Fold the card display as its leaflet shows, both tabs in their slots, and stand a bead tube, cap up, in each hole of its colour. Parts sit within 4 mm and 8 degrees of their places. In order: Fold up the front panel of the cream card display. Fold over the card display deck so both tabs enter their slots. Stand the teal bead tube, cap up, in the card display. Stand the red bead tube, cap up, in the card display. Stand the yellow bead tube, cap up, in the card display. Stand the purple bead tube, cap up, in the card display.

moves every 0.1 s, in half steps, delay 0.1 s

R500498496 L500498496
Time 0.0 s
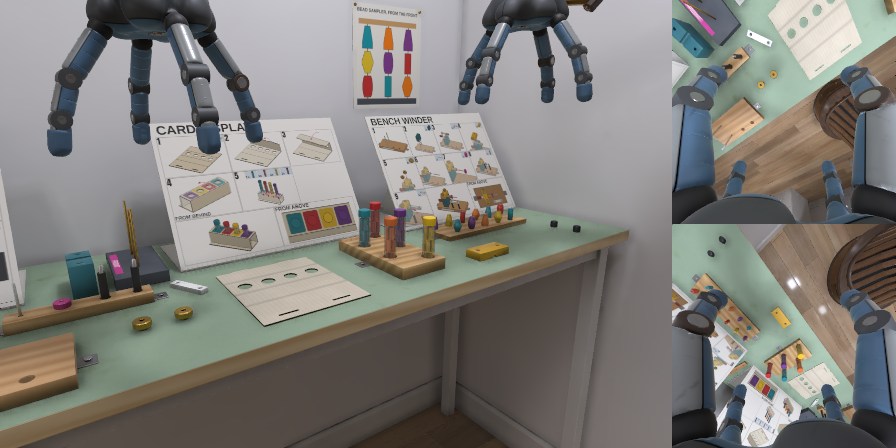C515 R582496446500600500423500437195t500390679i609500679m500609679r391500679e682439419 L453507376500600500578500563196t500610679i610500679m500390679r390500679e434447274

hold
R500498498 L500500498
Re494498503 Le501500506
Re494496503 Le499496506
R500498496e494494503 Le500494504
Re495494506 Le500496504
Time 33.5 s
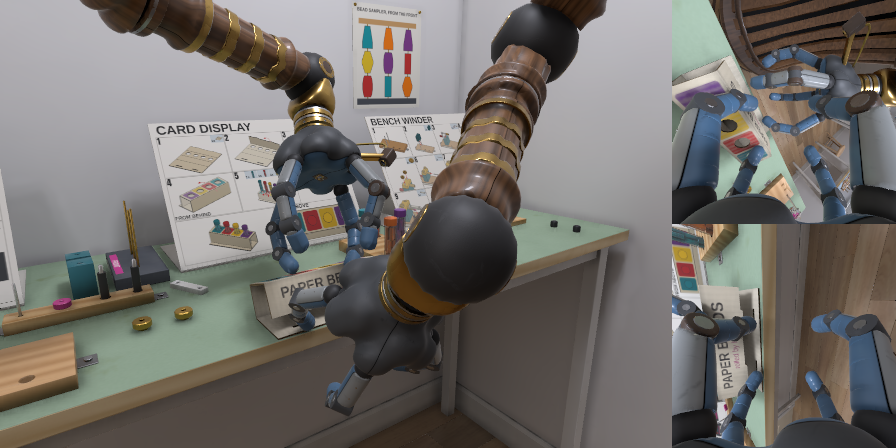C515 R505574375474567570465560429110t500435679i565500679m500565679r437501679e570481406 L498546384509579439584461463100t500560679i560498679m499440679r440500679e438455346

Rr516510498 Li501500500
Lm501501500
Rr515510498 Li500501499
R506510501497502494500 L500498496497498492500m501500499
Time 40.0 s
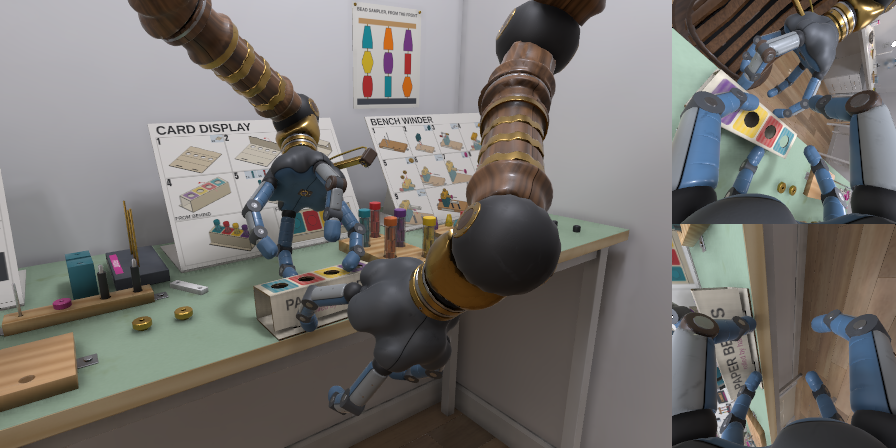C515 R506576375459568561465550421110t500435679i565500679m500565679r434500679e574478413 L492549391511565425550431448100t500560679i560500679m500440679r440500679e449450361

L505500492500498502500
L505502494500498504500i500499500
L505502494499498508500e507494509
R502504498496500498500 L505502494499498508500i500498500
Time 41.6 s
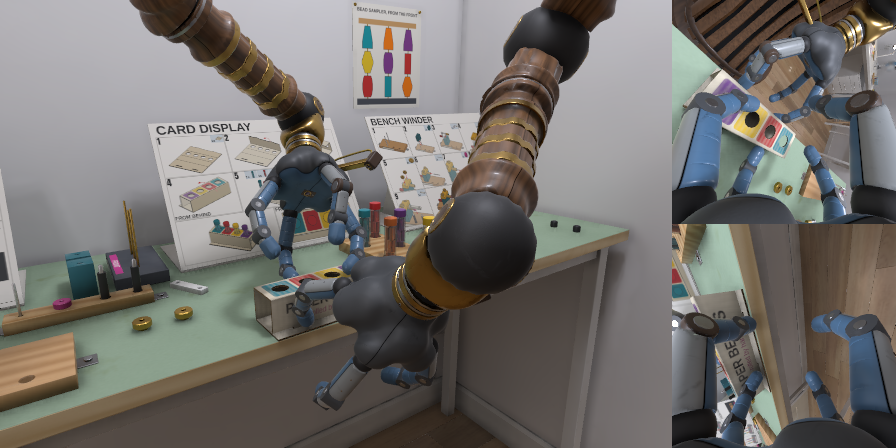C515 R504575375464569563453546424110t500435679i565500679m500565679r436501679e576481410 L492549390509566425554434448100t500560679i559500679m500440678r440500679e449449362

Lm501503500
Li503496500
hold
Li504496500
R502498498500498500500r496497501 L500500498498502498500i504496501
R508498497500494498500 L498498502497506492500m500503500
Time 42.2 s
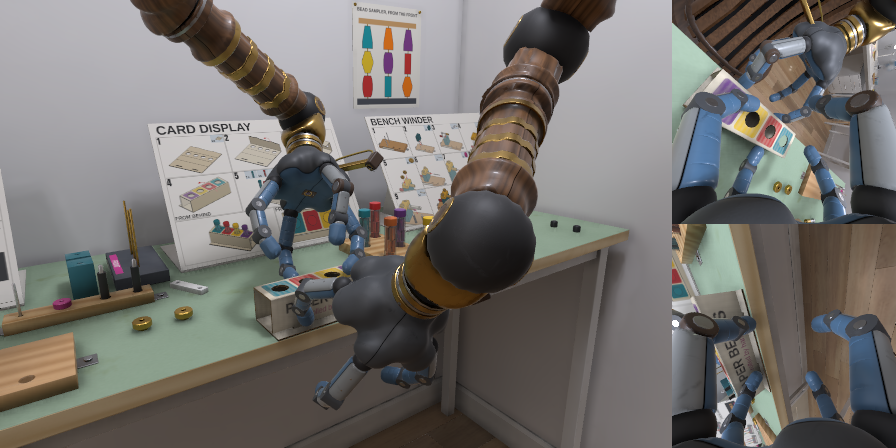C515 R504575375464569563454545424110t500435679i565500679m500565679r435500679e576481410 L492549390508566425554434448100t500560679i559500678m500440679r440500679e449449362

R511496493500490496500r496498501 L498496502499508492500m500503501
R511492493502490496500r498500500 L500490502502506498500
R511494493502494496500r502502499 L502488500504504502500m500501500
Li499502500m500499500
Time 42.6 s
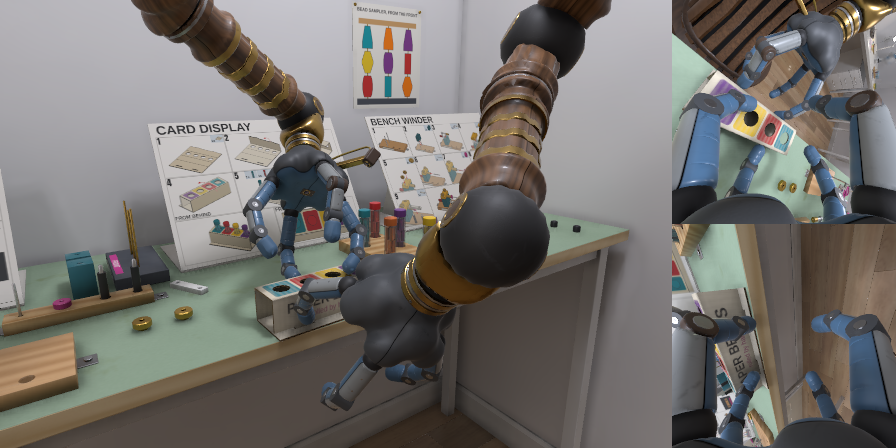C515 R506574374462569561460547422110t500435679i565500679m500565679r432498679e576479412 L492548391507566425549432445098t500560679i562496679m500442679r440500679e448448362

R502498496r503502500 Li498504499m500498499
L500498500
hold
Lm500499500
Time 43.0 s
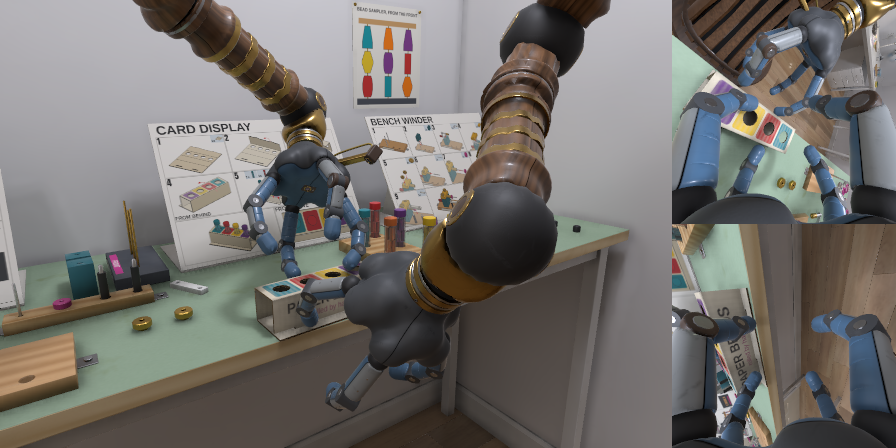C515 R506574373462569561461548422110t500435679i565500679m500565679r435500679e576479412 L492548391506566425549433444099t500560679i560500679m500441679r440500679e448448362

R506498501500498500500t500502500i497500500m500497500r503500500 L500496498502498502500
R532490503498496498500t500508500i491500500m500492500r508500500 L496490496507486507500
R559480509497492494500t500512500i488500500m500488500r512500500 L493484491515476511500
R578472525495490490500t500512500i488500500m500488500r512500500 L493480491517470514500
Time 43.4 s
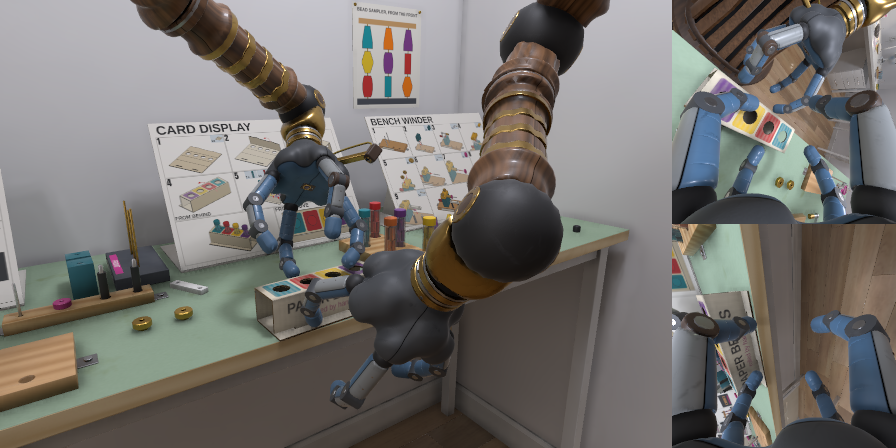C515 R511573374462571560463547420101t500439679i560500679m500560679r439500679e578477417 L491547391509569429555437446100t500560679i560500678m500441679r440500679e442447358

R585466542491490487500t500512500i487500500m500488500r513500500 L493480489517470512500e444482455
R576462549487494487500t500512500i488500500m500488500r513500500 L493484491515472511500
R564460548483498486500t500512500i487500500m500488500r513500500 L493486491513476511500
R554458543483500486500t500512500i487500500m500488500r513500500e572444569 L495488492513478509500
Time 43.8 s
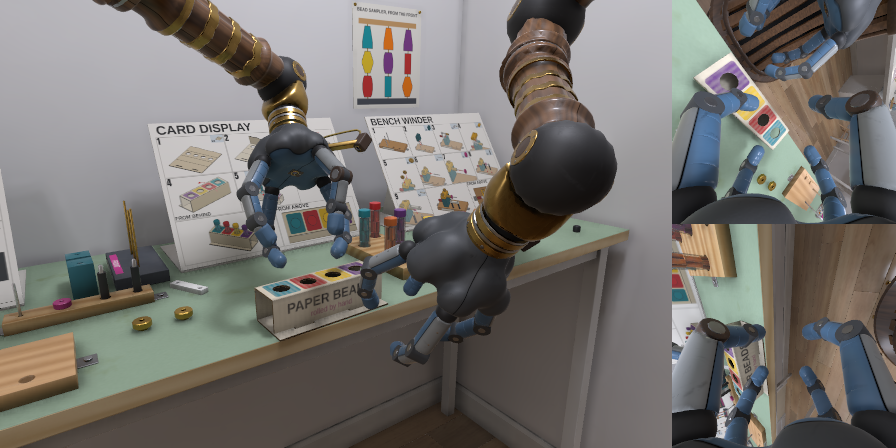C515 R527566382464578551472543414071t500455679i545500679m500546679r455500679e588464435 L489543389515579440572450452100t500560679i560500678m500441679r440500679e431443348

R551458541483502486500t500512500i487500500m500488500r513500500e600458555 L495488492513478507500
R549458540483502486500t500505500i494500499m500494500r506500499e594452550 L497488490511480507500
R548456546481500486500t500505500i495500499m500495500r505500499 L497488490511480509500
R549448558477500486500t500503499i495500498m500496498r506500498 L493488489515474511500
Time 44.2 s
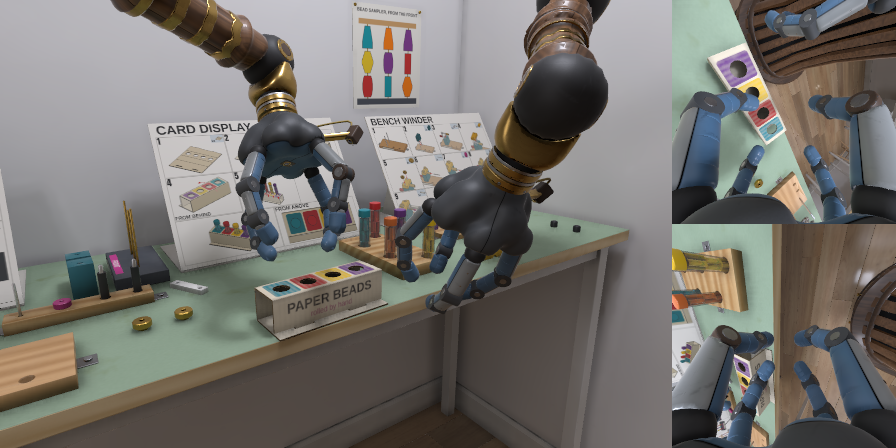C515 R538557391473587540476534409048t500467679i533500679m500534679r467500679e606452447 L488541388518585451582459460100t500560679i560500678m500441679r440500679e424442339

R542438570473500482500t500501500i500501500m500499500r501500500 L491488487517470514500
R523432578474500480500t500502499i497500499m500496499r503500499 L491486485517470514500e468488449
R497436584473500482500t500507497i490500496m500489496r510500496 L492486479517472514500e468486447
R468452590477500486500t500500501i500500501m500499501r499500501 L483484468517476512500e465484439
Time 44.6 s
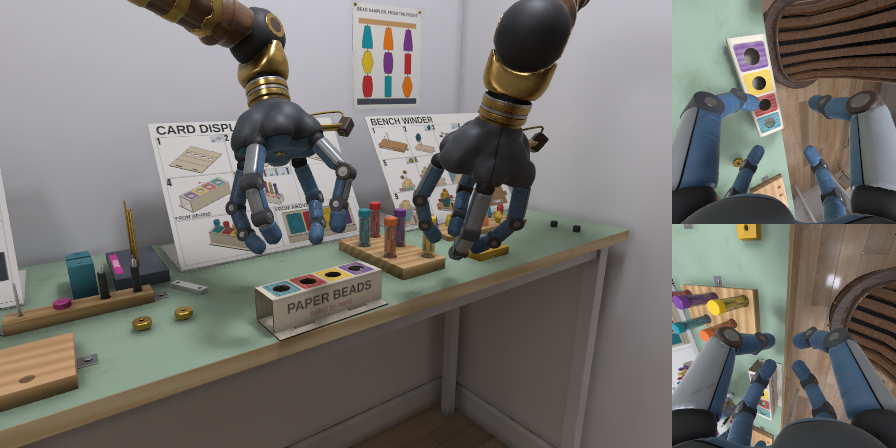C515 R546544406484596523480520404042t500470678i530500678m500531678r471500678e617423459 L486539386518592466593473475100t500560679i560500678m500441679r440500679e417439327

R448468592481500488500t500502499i496500498m500496498r504500498 L476482450517482512500
R436482593485500491500t500496502i506500503m500505503r494500503 L467488423515492509500
R434490591487500493500 L460496402513498507500
R432494588489500493500i504500502m500504502 L461502394511500507500e469474393
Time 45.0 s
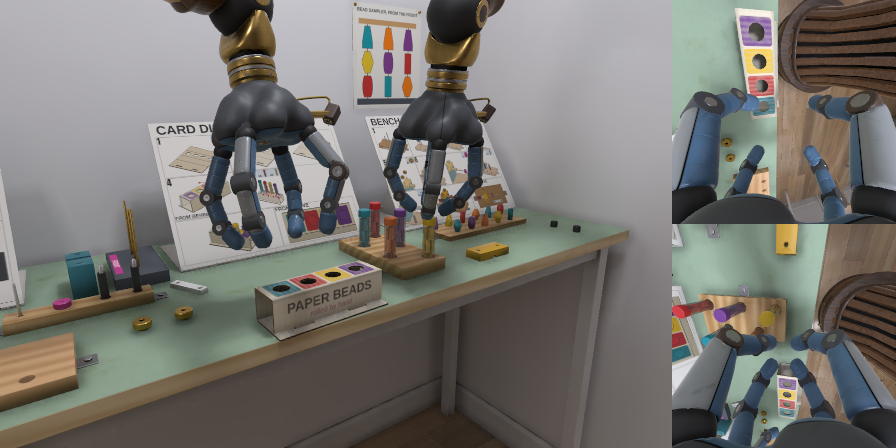C515 R535539426493599510481509402038t500471678i528500678m500528678r472500678e611407463 L480537374513597480597483483100t500560679i560500678m500441679r440500679e409435307

R432496588491500493500 L463504394511500507500e475470393
R436498589490502495500r499500500 L461504394511500509500e482470388
R443498581492502495500 L463504394509500509500e488470383
R459498559494500497500 L463504394509500507500e496464381
